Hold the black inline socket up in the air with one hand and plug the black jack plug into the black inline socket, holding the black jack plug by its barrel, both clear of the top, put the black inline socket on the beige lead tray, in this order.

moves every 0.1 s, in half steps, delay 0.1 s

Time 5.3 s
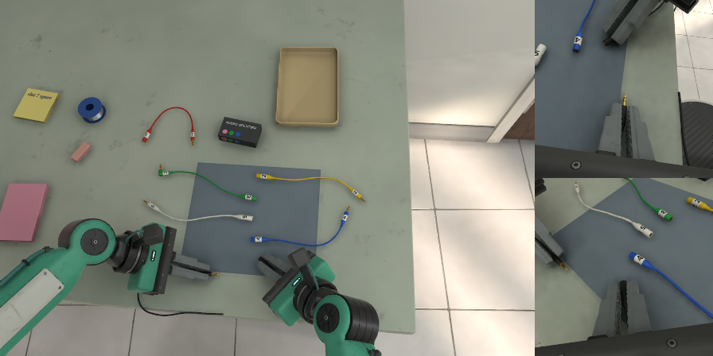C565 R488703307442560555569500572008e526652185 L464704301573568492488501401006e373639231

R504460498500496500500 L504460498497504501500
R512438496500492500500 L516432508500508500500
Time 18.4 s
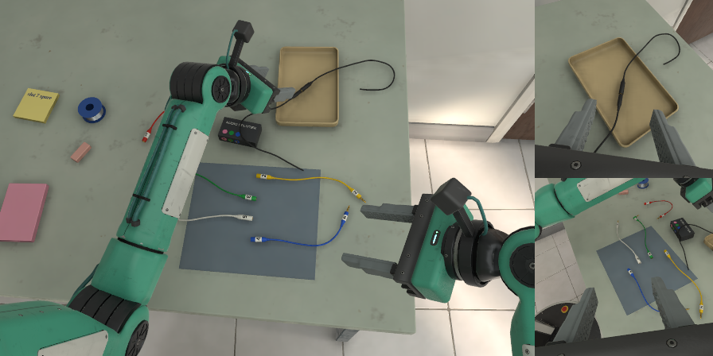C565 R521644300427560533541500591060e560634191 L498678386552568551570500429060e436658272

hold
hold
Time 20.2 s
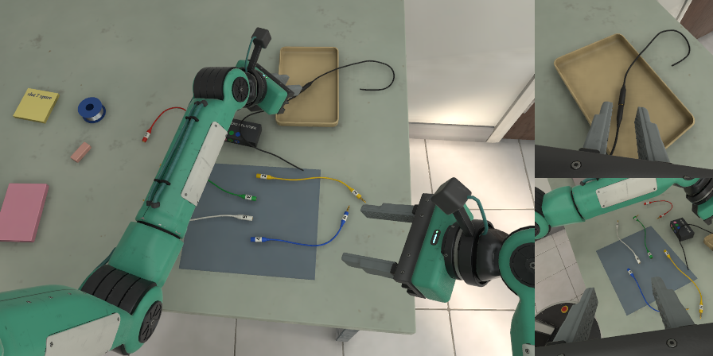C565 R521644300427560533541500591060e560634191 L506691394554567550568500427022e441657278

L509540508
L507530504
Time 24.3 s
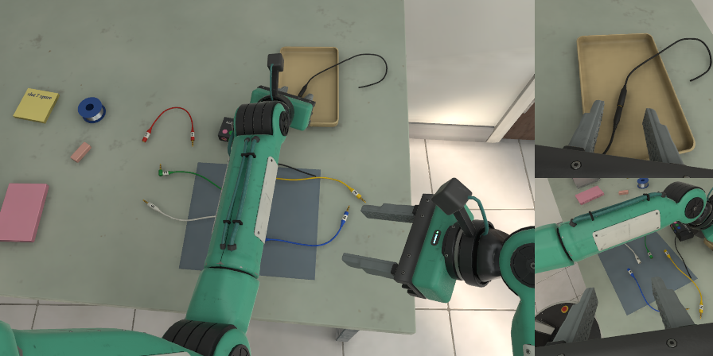C565 R522644300427560533541500591060e560634191 L508692390531564570592500460053e472652260

L491428463501518498506e471512482
L491442466500516500500
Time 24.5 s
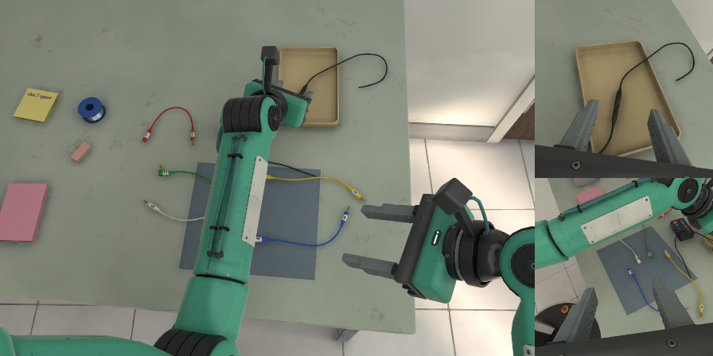C565 R521644300427560533541500591060e560634191 L506684386536564568589500454061e469654258

L494456472500512500500
L496476483500508500500
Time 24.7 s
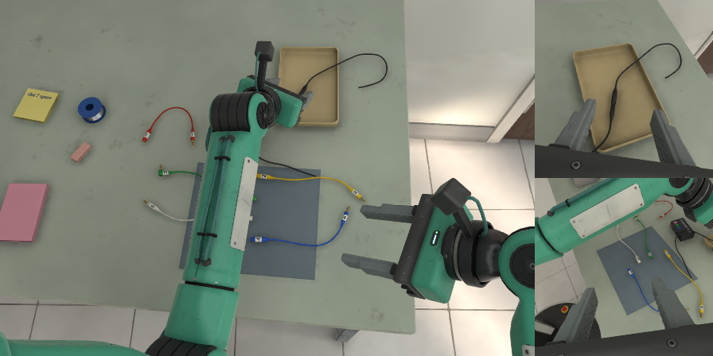C565 R521644300427560533541500591060e560634191 L505679383539564566586500449061e466655256

hold
hold
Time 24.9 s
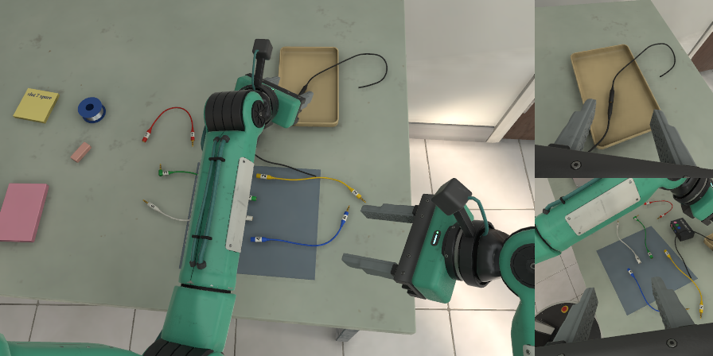C565 R521644300427560533541500591060e560634191 L505677382541564565585500447061e465655255

hold
L499496497
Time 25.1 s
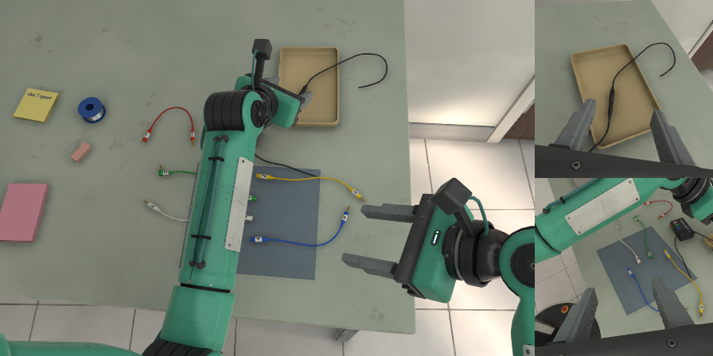C565 R521644300427560533541500591060e560634191 L505677382541564565585500447061e465655255

hold
hold
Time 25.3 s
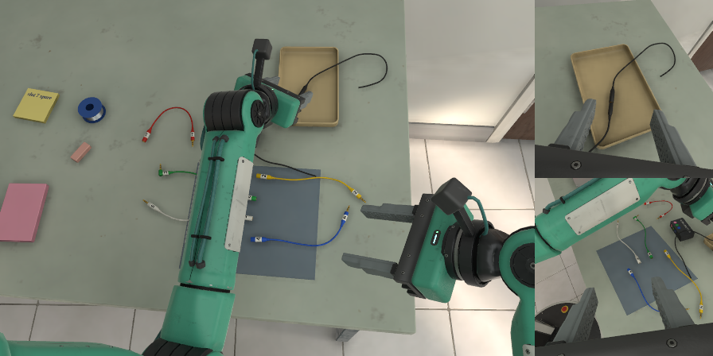C565 R521644300427560533541500591060e560634191 L505677382541564565585500447061e465655255

hold
hold
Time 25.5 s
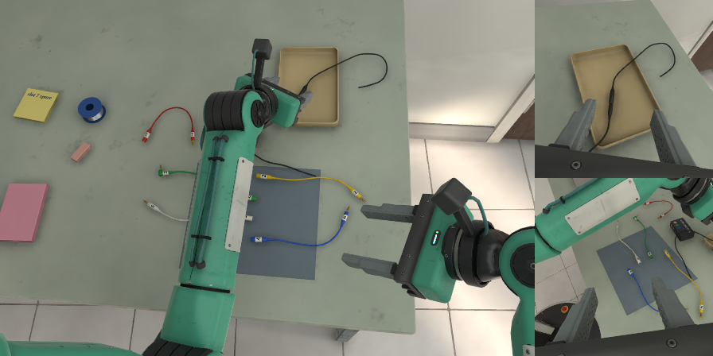C565 R521644300427560533541500591060e560634191 L505677382541564565585500447061e465655255

hold
hold
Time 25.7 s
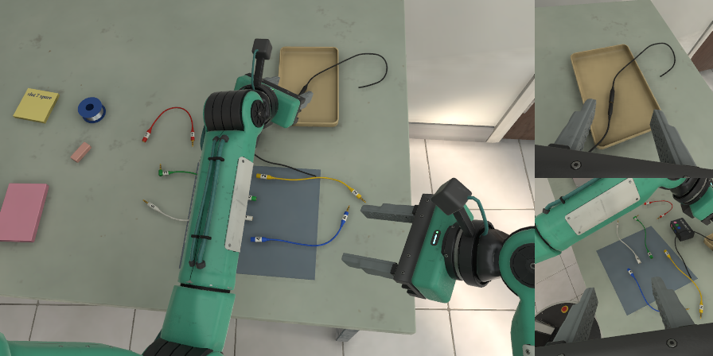C565 R521644300427560533541500591060e560634191 L505677382541564565585500447061e465655255

hold
hold
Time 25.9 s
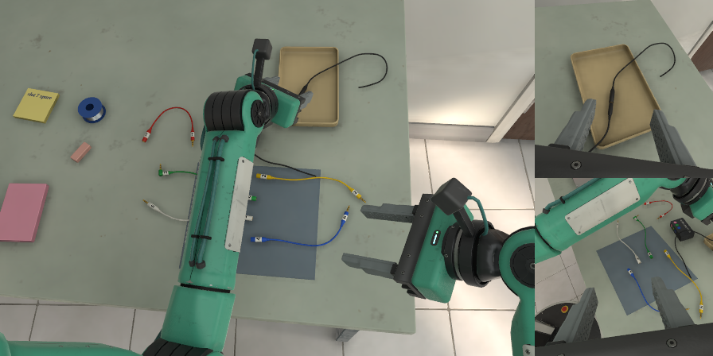C565 R521644300427560533541500591060e560634191 L505677382541564565585500447061e465655255

hold
hold
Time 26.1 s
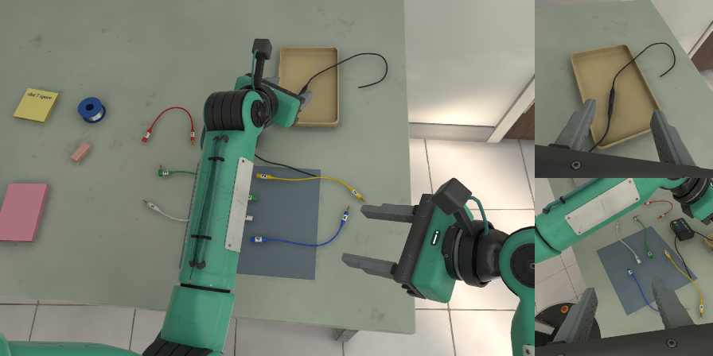C565 R521644300427560533541500591060e560634191 L505677382541564565585500447061e465655255

hold
hold
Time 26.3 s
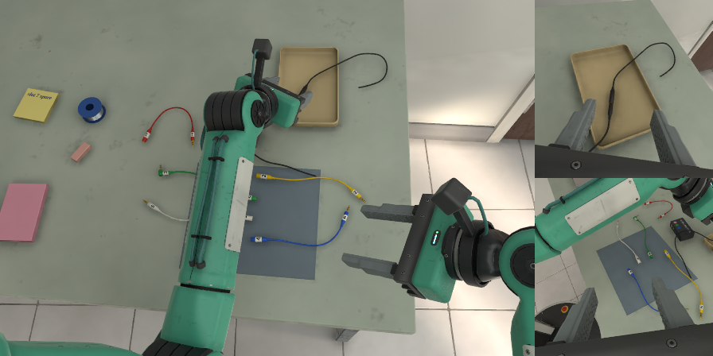C565 R521644300427560533541500591060e560634191 L505677382541564565585500447061e465655255

hold
hold
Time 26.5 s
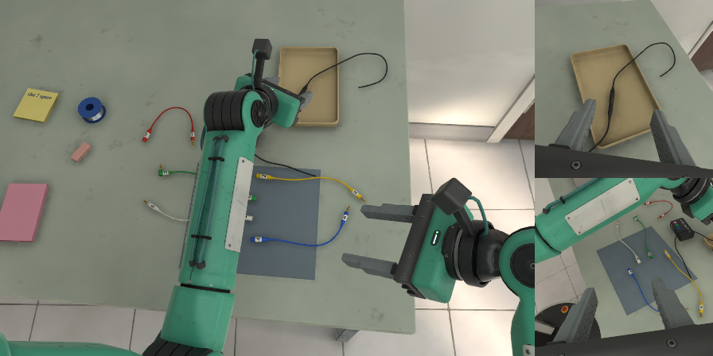C565 R521644300427560533541500591060e560634191 L505677382541564565585500447061e465655255

hold
hold
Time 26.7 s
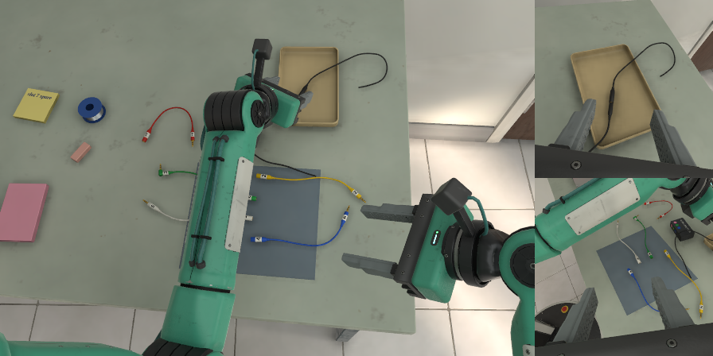C565 R521644300427560533541500591060e560634191 L505677382541564565585500447061e465655255

done
